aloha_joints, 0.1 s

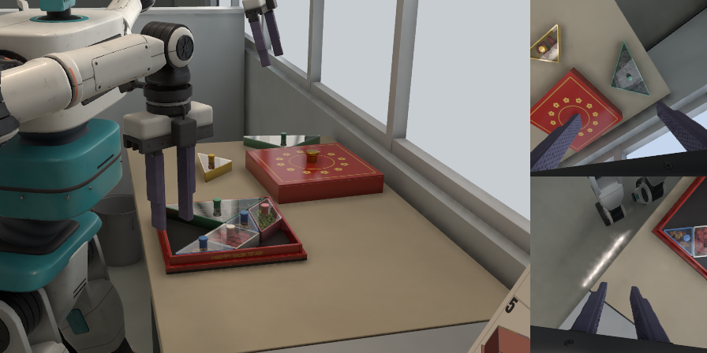R joints 110 62 -94 128 -74 95 -78, 340 -240 183, 0 0 -100, 59 81 0, 40. L joints 31 108 -19 79 107 -90 -22, 359 643 275, 27 1 -96, 9 99 4, 128. Torso joints 379. Base. Camera 619 -1141 593, -14 93 -35, 99 16 2
[0.542, 1.882, -0.331, 1.376, 1.865, -1.579, -0.386, 1.00, 1.928, 1.083, -1.640, 2.236, -1.286, 1.661, -1.353, 0.31, 0.379, 0.000, 0.000, 0.000]

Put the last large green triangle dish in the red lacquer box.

[0.711, 1.789, -0.492, 1.285, 1.781, -1.615, -0.574, 1.00, 1.926, 1.083, -1.642, 2.237, -1.290, 1.659, -1.352, 0.31, 0.380, 0.000, 0.000, 0.000]
